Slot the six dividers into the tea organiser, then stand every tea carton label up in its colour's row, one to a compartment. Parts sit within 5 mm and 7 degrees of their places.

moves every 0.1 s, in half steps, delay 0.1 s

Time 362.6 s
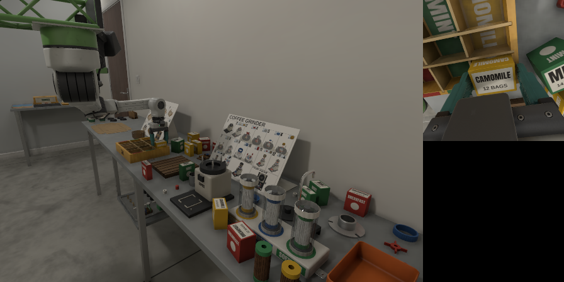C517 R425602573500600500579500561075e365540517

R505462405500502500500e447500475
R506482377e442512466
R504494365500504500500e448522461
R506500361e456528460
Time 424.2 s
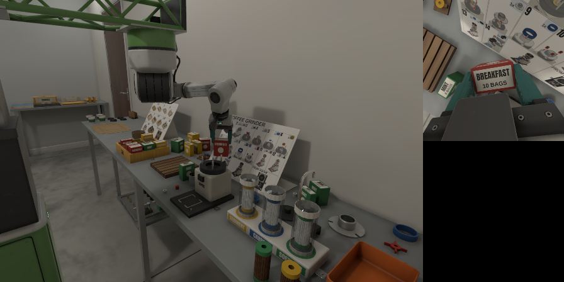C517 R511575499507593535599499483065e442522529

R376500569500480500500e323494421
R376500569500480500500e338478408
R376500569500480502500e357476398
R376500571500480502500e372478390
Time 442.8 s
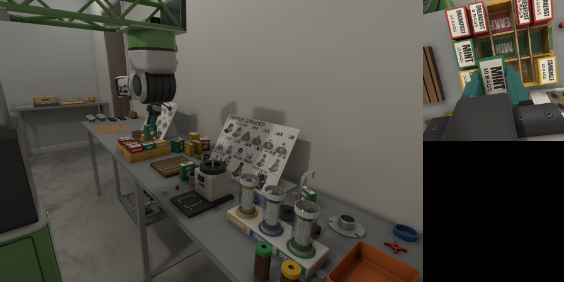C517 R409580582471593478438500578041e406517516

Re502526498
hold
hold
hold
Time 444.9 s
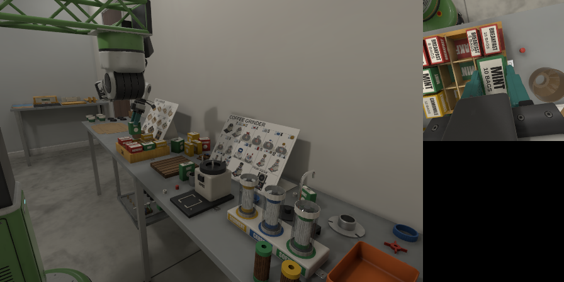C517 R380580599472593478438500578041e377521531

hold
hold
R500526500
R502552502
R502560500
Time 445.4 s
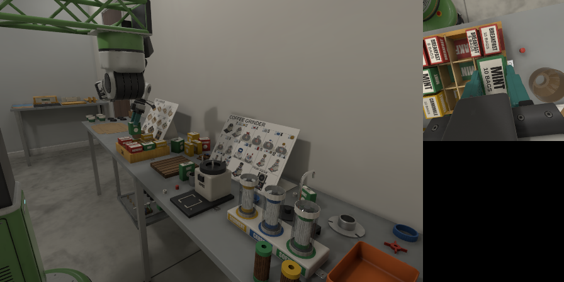C517 R379581599471593478438500578041e377522531

R500552500
R498554500
R500556500
R500552500
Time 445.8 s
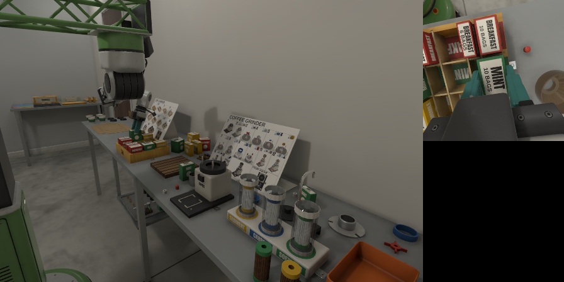C517 R380594599472593477438500578041e379529532

R502540500
R502524500
hold
R500502500
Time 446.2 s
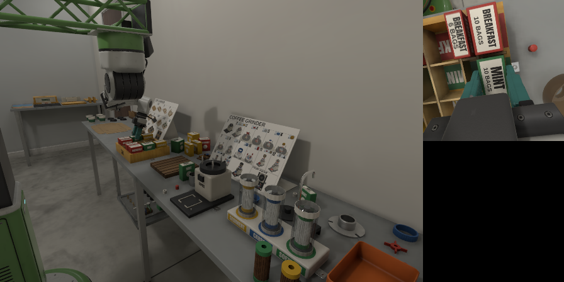C517 R380602599471593477438500578041e382533532

hold
hold
R500502500500500500510
hold
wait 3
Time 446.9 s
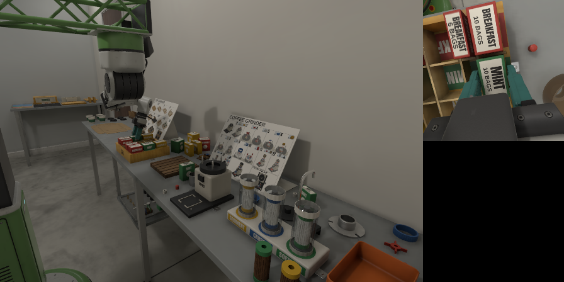C517 R380603599472593477438500578050e382533532

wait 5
R498498500
hold
hold
hold
R500474500500500500521
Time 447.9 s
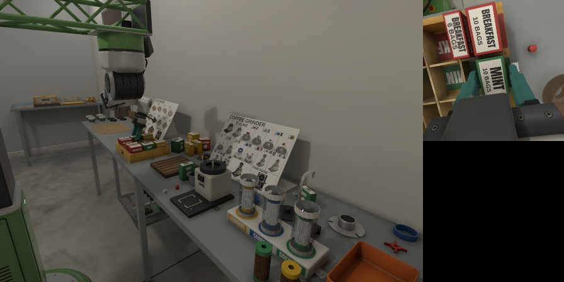C517 R380603599472593477438500578051e382533532

R508450499500504500500e483472496
R542448502502520500500e486474499
R583464504500540498500e500486504
R611482507500552498500e515498509
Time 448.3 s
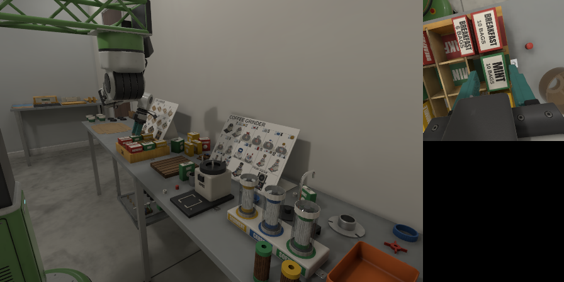C517 R383595599470593480443499582051e379529532

R621494506500558498500e526502516
R627502505500560498500e534504519
R627500507500560498500e540500522
R628500511500560498500e549498525
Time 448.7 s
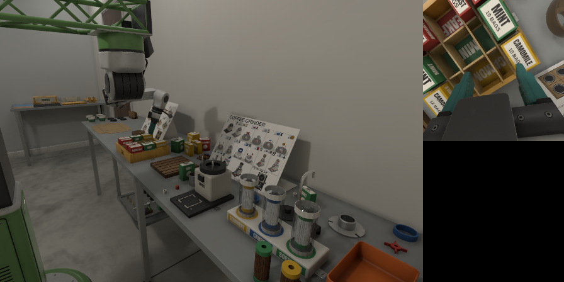C517 R408593600466594493480500598072e384529534

R626500515500560498500e555498527
R622498530500560496500e567496529
R619500548500560496500e579492530
R613500565500560498500e594488531
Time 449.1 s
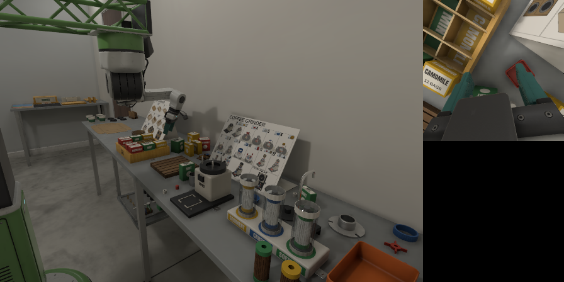C517 R434593604467594508524500597072e396528540

R608500574500560498500e601488528
R602498576500558498500e607490521
R596500573500554498500e608490513
R576500559500544498500e591490505
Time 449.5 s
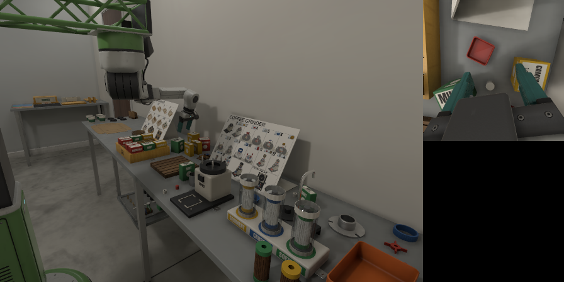C517 R458593618475595519563501578072e418526545

R552500541502532498500e567492503
R524498524502516498500e534496501
R507498509
hold
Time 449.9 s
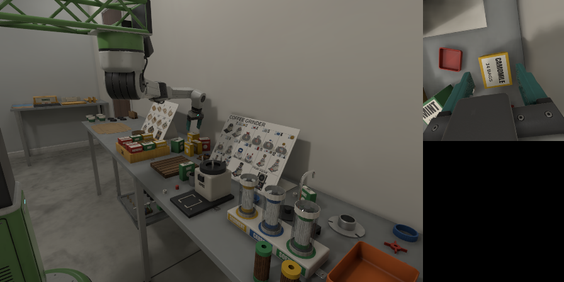C517 R470593627481595524580501560072e433524546

hold
hold
hold
R500524498491500493500
R500550498483500488500
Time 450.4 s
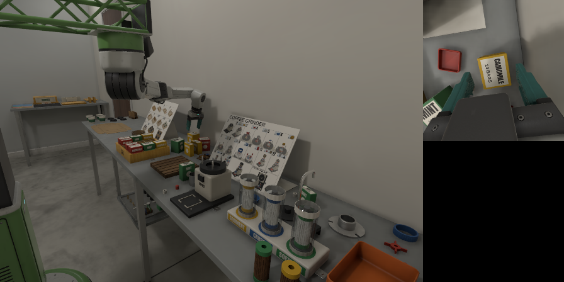C517 R470593627481595525580500560072e433525546

R500560498487498489500
R502550498
R498530498500500500500
hold
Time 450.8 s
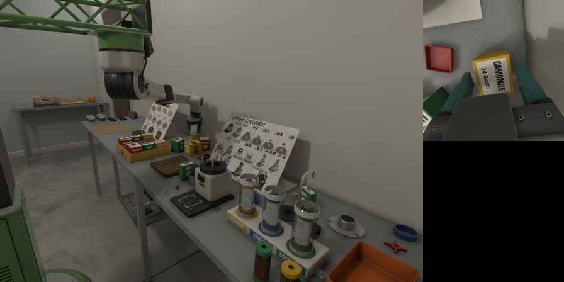C517 R470604626487598517579500561072e441529544

hold
R500498500500500500483
hold
R500498500
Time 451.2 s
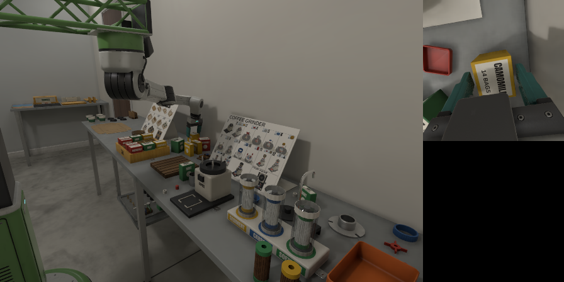C517 R470605626487598517580500560072e442529544

hold
hold
hold
hold
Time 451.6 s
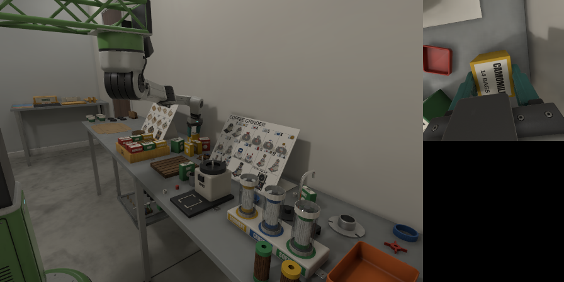C517 R470605627487598517580500560058e442529544

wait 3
R500472500500500500497
R500440500
R498408500500498500500
R493396495500494500500
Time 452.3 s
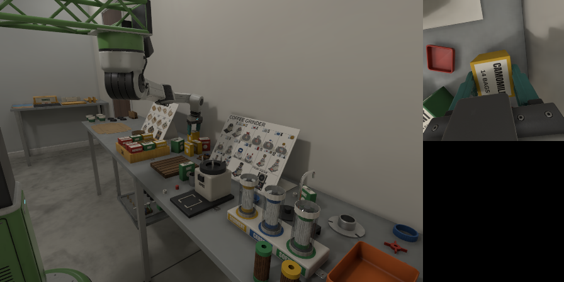C517 R470599627487598517580500560057e439527545

R468402481500476500500
R436422462498454500500
R408454445498434500500
R391482433500420500500e380506484
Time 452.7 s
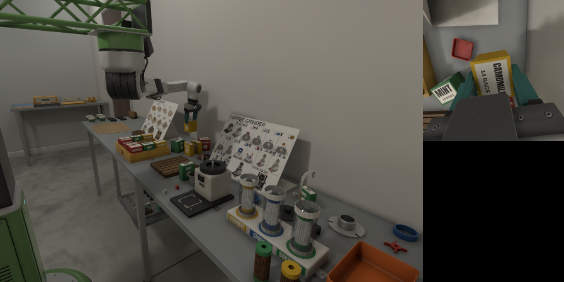C517 R463580623484598514568500573057e425520547

R380498428500412500500e381512476
R380502428498410500500
R382502429498410500500
R381502432498410500500e403518457
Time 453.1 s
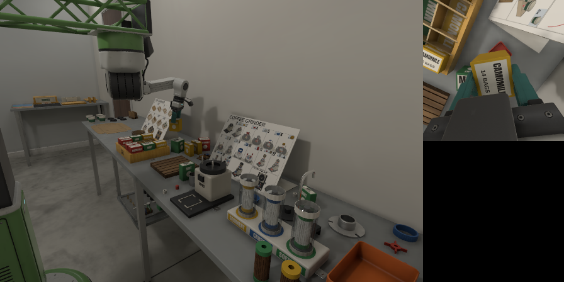C517 R440577609479598504515499599057e400522542

R381500436500412500500e403498453
R388504443498418500500e415494454
R415512458498436500500e440504462
R447520473498460500500
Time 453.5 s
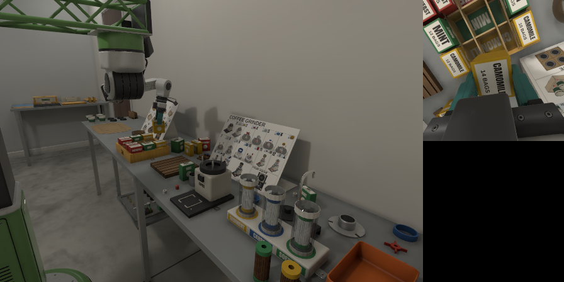C517 R415578596481598491454499589057e380524533

R477516486500482500500
R491506495500494500500
hold
hold
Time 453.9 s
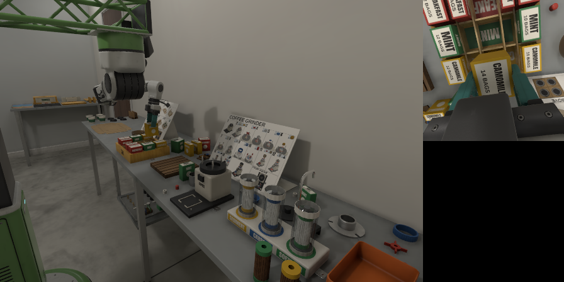C517 R408581592483598487438500579057e375526529

R502526500
R502552502
R502560500
R500552500
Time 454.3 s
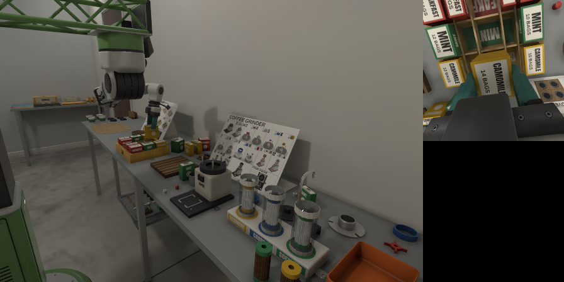C517 R408586593483598487438500579057e376529529

R500554500
R502558500e508524497
R500552500e506520495
R498540500e506516497
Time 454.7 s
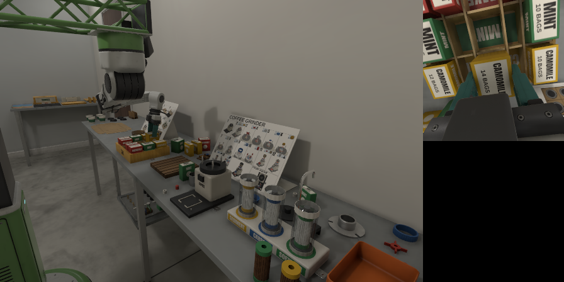C517 R408598593483598487438500579057e378535529

R500522500
hold
hold
R500500500500500500510
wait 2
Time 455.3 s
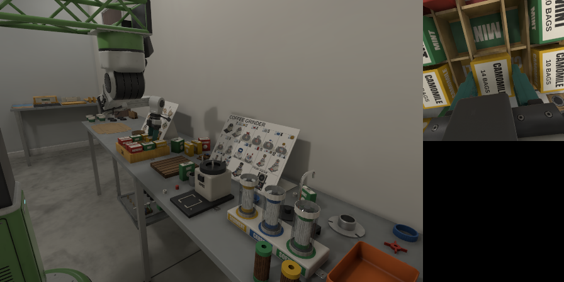C517 R408603593483598487438500579057e379537528

hold
R500500498
hold
hold
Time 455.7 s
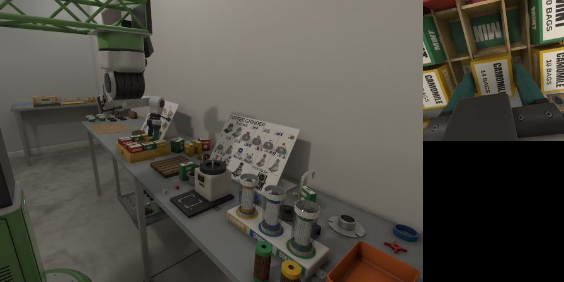C517 R408604593483598487438500579067e379537528

hold
R500472500500500500513
R504448500500506500500
R526446497502534498500
R552462495502564496500e494478503
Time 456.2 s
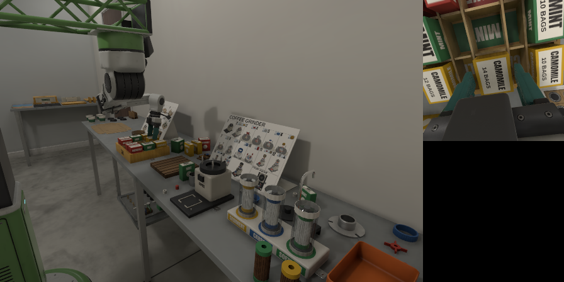C517 R409598593483598487439500580067e378535528

R568480493501582494500e501482506
R570494493501588494500e505488508
R572498493501590494500
R573500491499592494500
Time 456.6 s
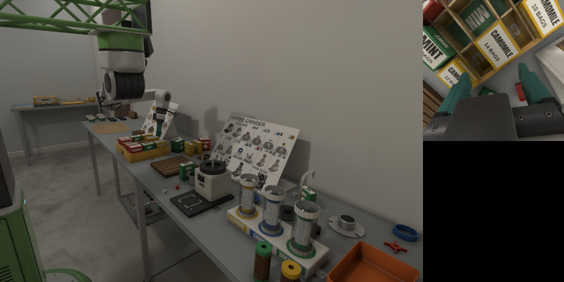C517 R421593591483598498489500599080e378531530

R575500490497592492500
R575500490495590492500e517494512
R573500489495590494500e518488514
R571500489496590496500e522490516
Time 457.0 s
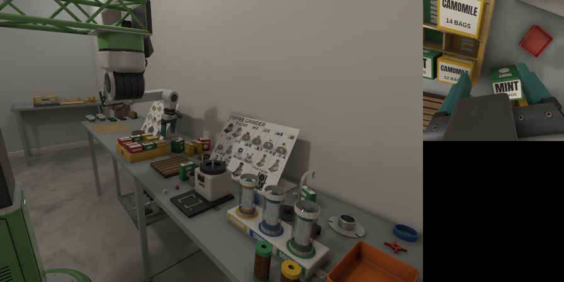C517 R437593589489599507553500585080e380531532

R573500489496590496500e528498517
R573498489494590497500e534500519
R573500487494590497500e536494520
R573500487494590497500
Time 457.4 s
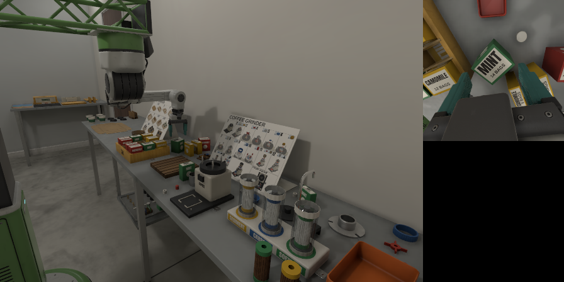C517 R452593587496600507594501534080e386530535

R571500487494590499500
R571500485494590501500
R569498485494588503500e555490523
R565498487494584503500e557486522
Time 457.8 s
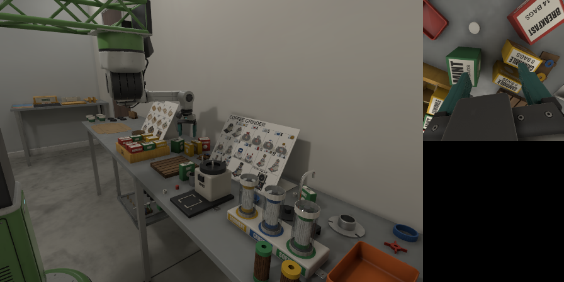C517 R467594584501600503595500469080e396529540

R551500491496568502500e544488516
R535500492498548500500
R518498496500524500500
hold
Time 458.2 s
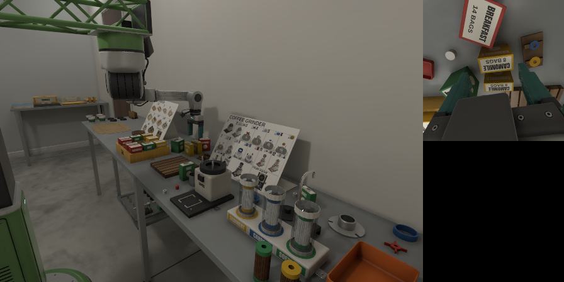C517 R478593581500600500569500427080e406527543

hold
R500500500500500500500
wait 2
R500524500
R500550500500498500500
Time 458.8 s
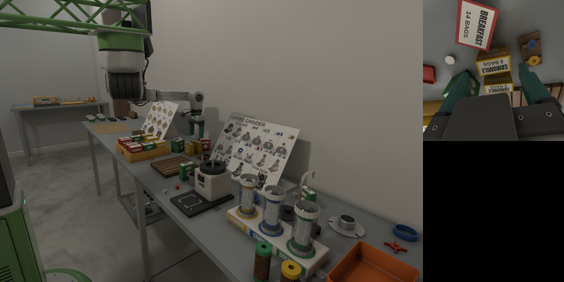C517 R479594581500600500566500425080e406527543

R500560500
R500552498
R500532500
hold
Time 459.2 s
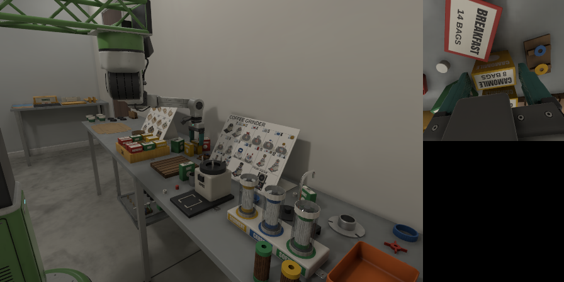C517 R479606581500600500567500426080e408533542

R500498500
R500498500500500500483
hold
hold
hold
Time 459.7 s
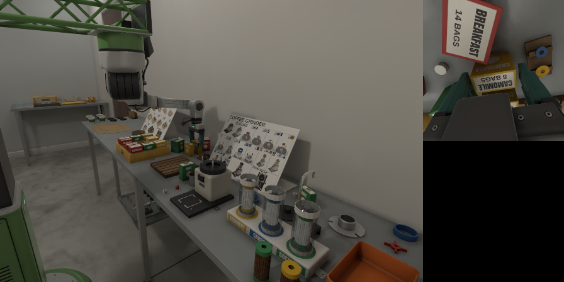C517 R479606581500600500567500425080e408534542

hold
hold
hold
hold
R500472500500500500497
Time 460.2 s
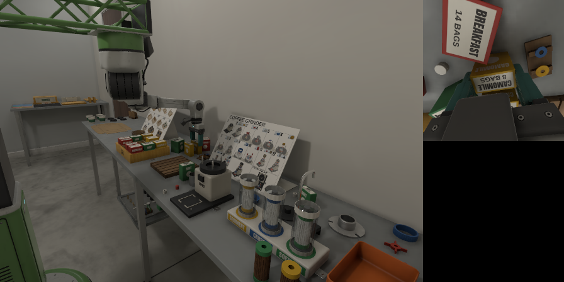C517 R479606581500600500567500425065e408534542

R500442500e491464507
R498412500e489450509
R492400499500506500500e485444508
R468402499500526500500e466450499
